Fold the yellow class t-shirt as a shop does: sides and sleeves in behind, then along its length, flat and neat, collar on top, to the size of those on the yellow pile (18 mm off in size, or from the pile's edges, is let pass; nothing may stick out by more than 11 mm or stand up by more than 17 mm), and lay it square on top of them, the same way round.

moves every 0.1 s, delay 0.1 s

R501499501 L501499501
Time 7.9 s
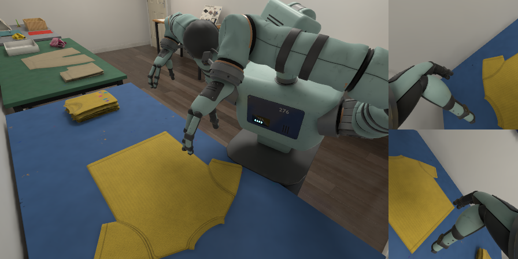C535 R468575436500600500436500423080t513490603i518589604m503590605e501528389 L499564336500600500563500578081t513510603i518411604m503411605e579532318

B496498500
R501498500 B487493500
L502497503 B475486500
B464480500
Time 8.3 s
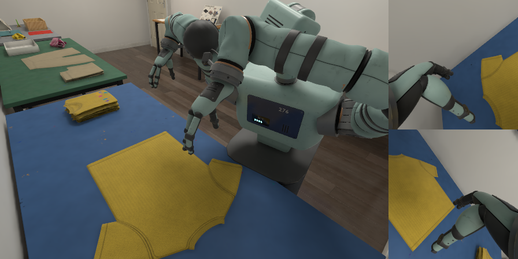C535 R469575439500600501437501423080t513490603i518589604m503590605e502528392 L500565339500600501563499578081t513510603i518411604m503411605e579532320

B455476500
B450473500
B449472500
B451473500
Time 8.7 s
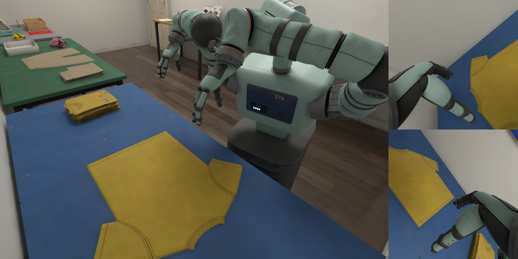C535 R474575464500600500436500423080t513490603i518589604m503590605e506527413 L505563364500600500563500578081t513510603i518411604m503411605e584532342

B456476499
R501499498 B464481499
B475487500
B487493500
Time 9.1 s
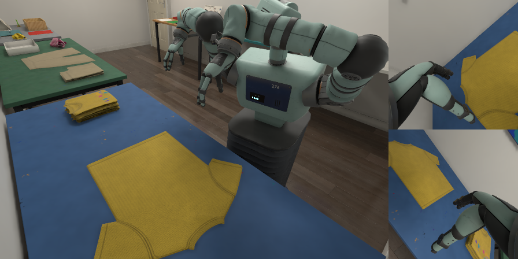C535 R478575486500600500436500423080t513490603i518589604m503590605e510528436 L509563386500600500563500577081t513510603i518411604m503411605e588533366

hold
hold
hold
hold
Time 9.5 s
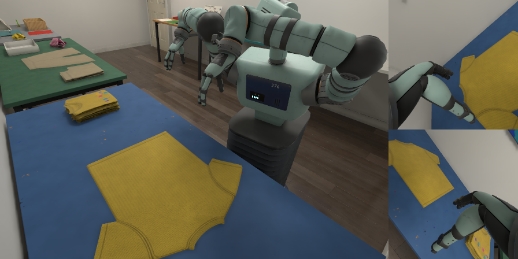C535 R477575485500600501436501423080t513490603i518589604m503590605e510528438 L508564384500600501563499577081t513510603i518411604m503411605e588533367

hold
hold
hold
hold
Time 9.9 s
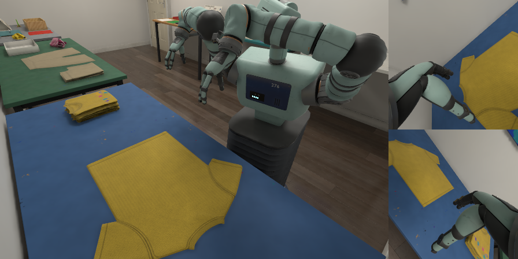C535 R478575486500600500436500423080t513490603i518589604m503590605e510528438 L509564386500600500563500577081t513510603i518411604m503411605e588532367

hold
hold
hold
R501499504501501500500
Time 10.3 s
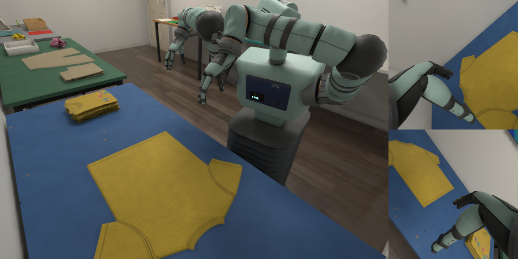C535 R478575486500600500436500423080t513490603i518589604m503590605e510528438 L509564386500600500563500577081t513510603i518411604m503411605e588532367

R500500507503502500500
R498501510505503500500
R498502514507504501500e482517495
R498503519510506501500e477522495
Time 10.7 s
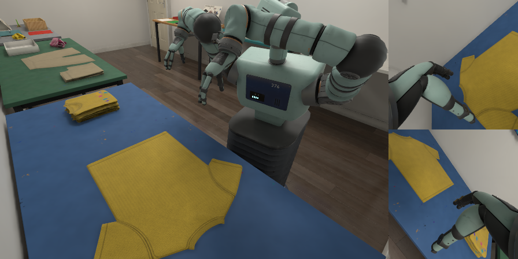C535 R477576490500600507433506426080t513490603i518589604m503590605e505531437 L509564386500600500563500577081t513510603i518411604m503411605e588533367

R498502523512507500500e474525496
R499501527514507500500e471528497
R501499530518508500500e469534499
R503496532521509500500e467540501
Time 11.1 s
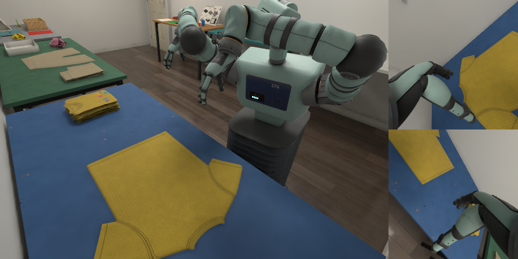C535 R476577501502597525426518435080t513490603i518589604m503590605e496539437 L509564386500600500563500577081t513510603i518411604m503411605e588533367

R505493534523509499500e465544504
R508488534526509498500e464548510
R510483533530509497500e466552514
R513477529533509496500e468556520
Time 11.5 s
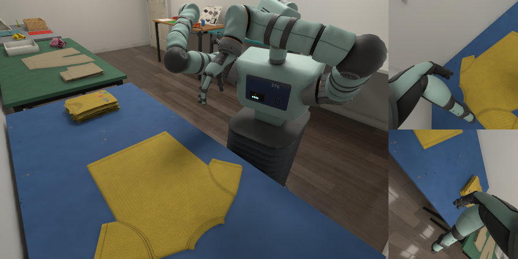C535 R479572518511577563419544461080t513490603i518589604m503590605e477561443 L509564386500600500563500577081t513510603i518411604m503411605e588533367

R515470524536509494500e470558527
R516465517538509492500e472559534
R515462507541509490500e477560541
R514459495543509488500e482558549
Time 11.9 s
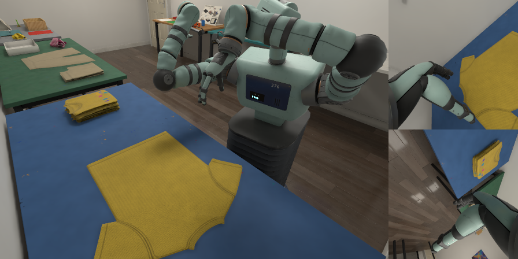C535 R486556526529527592423564505080t513490603i518589604m503590605e465586458 L509564386500600500563500577081t513510603i518411604m503411605e588532367

R511459483545509486500e487553555
R507463470547510484500e492549561
R502470457548511482500e498542566
R496480447548512480500e504533569
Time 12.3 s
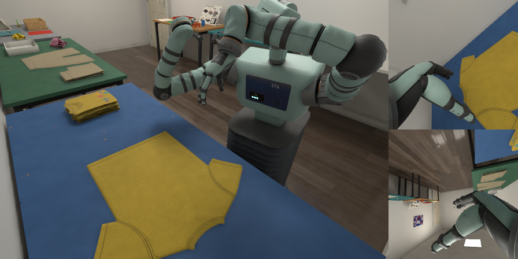C535 R489538513539454580444557560080t513490603i518589604m503590605e461606485 L509564386500600500563500577081t513510603i518411604m503411605e588532367

R491494441549513478500e509525571
R486511437550514478500e513517571
R484529435552515479500e516506569
R495548432556515489500e515490567
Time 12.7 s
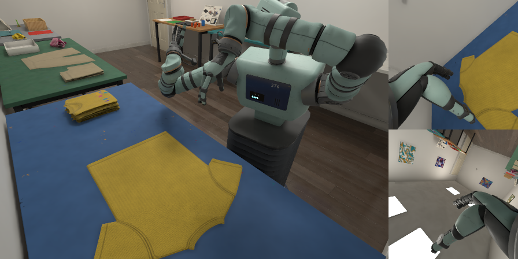C535 R482541483523404514474508596080t513490603i518589604m503590605e467614516 L509564386500600500563500577081t513510603i518411604m503411605e588532367

R528561431558506518500e506469551
R561560442552488548500e494456523
R571554460545474560500e487454502
R560553474541472560500e486457493
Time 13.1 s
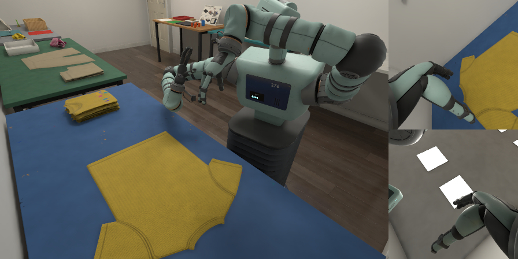C535 R503569456571446455489428568080t513490603i518589604m503590605e466598529 L509564386500600500563500577081t513510603i518411604m503411605e588532367

R541555482541478556500e489459490
R522556486541486553500e493461494
R504555490540494549500e496463495
R489551491538503545500e499466498
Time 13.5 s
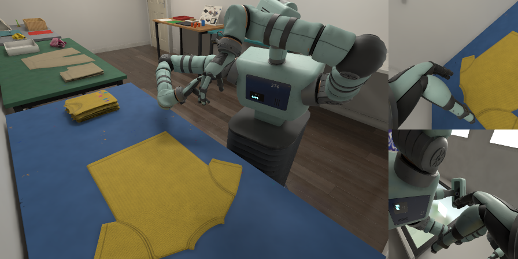C535 R514597450588538470544412516080t513490603i518589604m503590605e463581526 L508564386500600500563500577081t513510603i518411604m503411605e588532367

R476545491535510540500e501469501
R466537493531516536500e504470503
R460529495526520532500e506474505
R458520496521521527500e506477505
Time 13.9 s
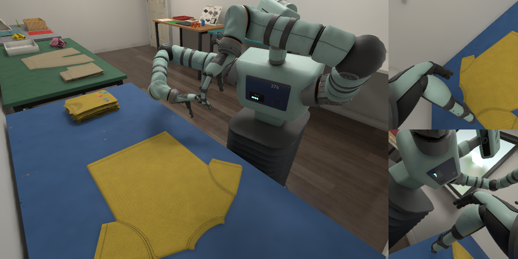C535 R498617447548587487580451466080t513490603i518589604m503590605e465569527 L508564385500600500563500577081t513510603i518411604m503411605e588533367

R458513498517522524500
R460508499513522521500
R463504499509521517500
R467501499506519514500
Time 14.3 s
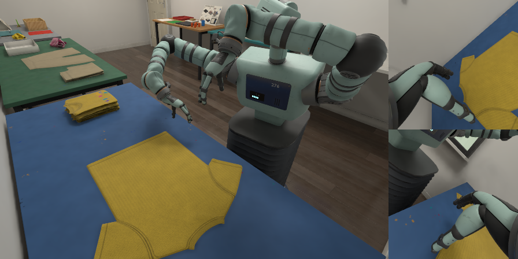C535 R479623447516599497572486433080t513490603i518589604m503590605e468561530 L509564386500600500563500577081t513510603i518411604m503411605e588532367

R471498500504516511500
R477496501503513509500
R484496502502510507500
R490497502500507504500
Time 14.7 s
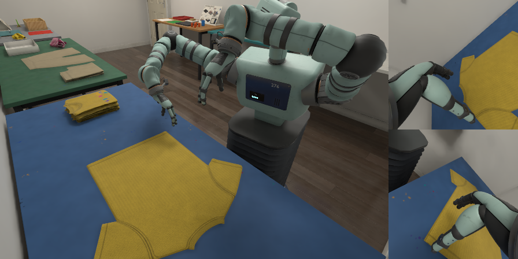C535 R468622447503600500559498419080t513490603i518589604m503590605e470559532 L508564386500600500563500577081t513510603i518411604m503411605e588532367

R496498501500503502500
R499498500
R501498500500500501500
R502498500
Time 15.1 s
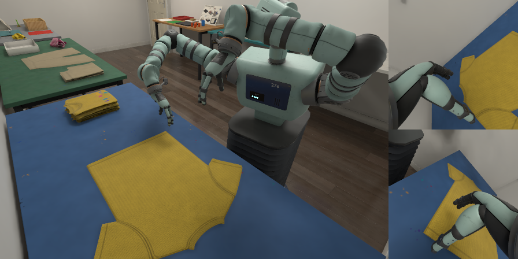C535 R465622448500600500555500417080t513490603i518589604m503590605e471557532 L508564386500600500563500577081t513510603i518411604m503411605e588532367

hold
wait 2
R502497500
R503497501
hold
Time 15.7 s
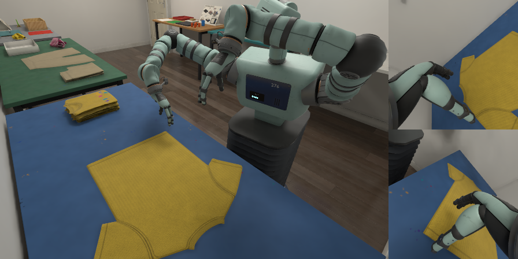C535 R465622448500600500555500417080t513490603i518589604m503590605e471557533 L509564386500600500563500577081t513510603i518411604m503411605e588532367

hold
R501498500
hold
R501499500t500502501i500499501m500499500 L504504500t500498500i500501500m500501500
R502500500t500508502i500495501m500497500 L509513501500501500500t500492502i500505501m500503500
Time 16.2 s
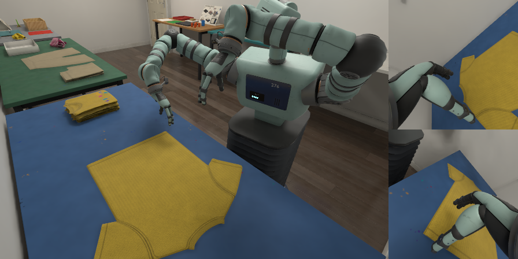C535 R466622448500600500555500417080t513490603i518589604m503590605e471557533 L509564386500600500563500577081t513510603i518411604m503411605e588533366

R502502500t500504501m500495500 L513520502500502500500t500496501i500504501m500505500
R502503499t500509502i500494501m500495500 L514524502500502500500t500492502i500506502m500503500
R501503499t500502500i500502499m500498500 L515527502500502500500t500498500i500503500
R501504500t500502500i500502499m500496500 L516530502500503500500t500498500i500503500
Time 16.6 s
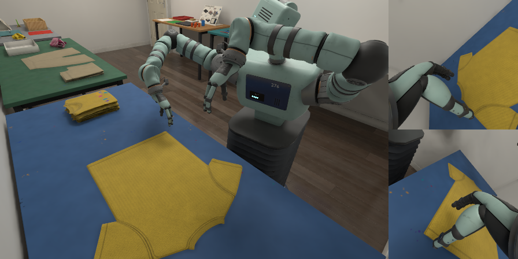C535 R466623447500600500555500417073t513497605i518579607m503585605e470558532 L514574386500600500565500576076t513504605i518416606m504414605e592537361

R502505499t500502499i500498498m500495500 L517532502500503500500t500493501i500504500m500503500
R502505499m500495500 L518533502501503500500t500500499i500500499m500502500e506521486
R501505499t500505499i500496498m500495500 L518535502501503500500t500495500i500504500m500508500e505522487
R501505499t500504500i500500499m500495500 L517535502500503500500t500495499m500511500e506521487
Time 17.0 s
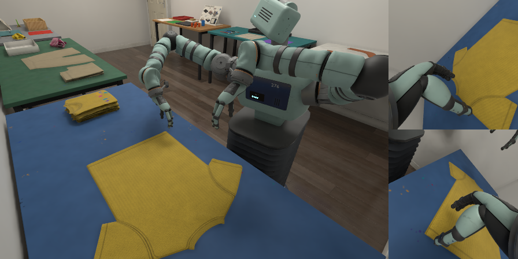C535 R466626447500600500555500417066t513499604i517576606m504580605e469560531 L521589387500600500569500573069t513500605i518420606m504416605e595545355

R502505499t500509500i500496500m500490500e497503498 L516535503500504500500t500490500i500509500m500512500e504523489
R502505499t500506500i500495500m500495500e496506497 L515535503500504500500t500495500i500503500m500504500e503525489
R502506499t500510500i500489500m500492500 L514534503500504500500t500491500i500508500m500502500
R501506499t500505500i500490500 L512533503500503499500t500501500i500501500m500502500
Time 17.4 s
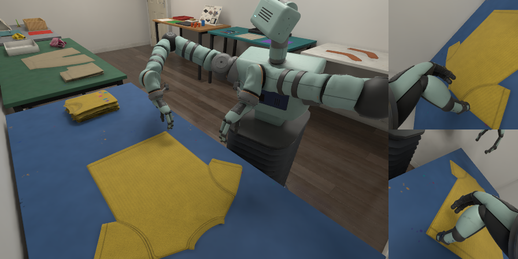C535 R466629446500600500556500417054t513506604i517573605m504572605e469561531 L526604388499600500572501569053t513493605i518427606m504427605e597552352

R501506499t500504500i500495500m500495500 L510531502500503500500t500498500i500506500m500505500
R502506499t500503500i500497500m500495500 L509530502t500497500m500505500
R502505499t500504500m500496500 L509527503500502500500t500497500m500505500
R501505499t500506500i500495500m500498500 L508525503t500497500i500505500m500505500
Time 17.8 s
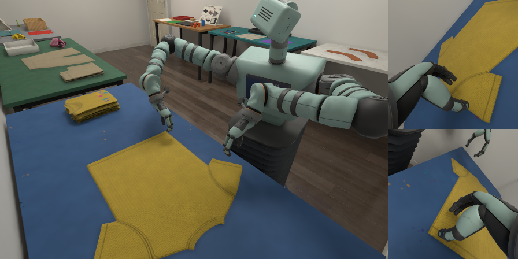C535 R466632446500600500555500417041t513512604i517565605m504567605e467563530 L530619389499600500575501566047t513490605i518431606m504431605e597562349

R501505499t501514498i500489498m500496499 L507523502500502500500t500497500m500504500
R501504499t500502500i500498500m500499500 L506521502t500489498i500508499m500504499
R502503499t499498500i500503500 L505518502500501500500t500499500i500502500m500502500
R502503500 L504516501500501500500t500494499i500505499m500503500
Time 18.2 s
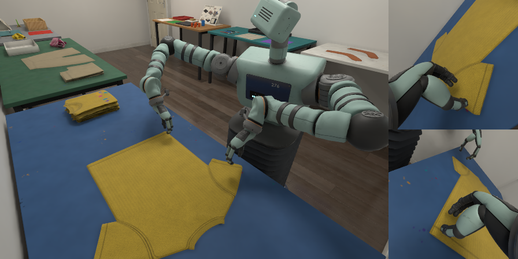C535 R466635445500600500556500417027t513520604i517558605m504563605e466565529 L533631390500600500577500564033t513483604i518438605m504436605e597572347

R501503500 L503514501t500503500i500498500m500500501
R501502500t500498500 L503511501500501500500m500499500
R501501500 L503507501
L502502501
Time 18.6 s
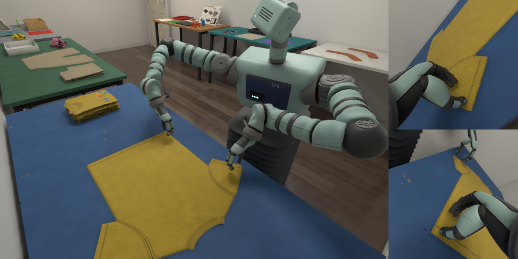C535 R466637445500600500555500417035t512516604i517563605m504564605e466566529 L534637390500600500578500563034t513484604i518437605m504437605e597576347

hold
hold
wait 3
L502497500
hold
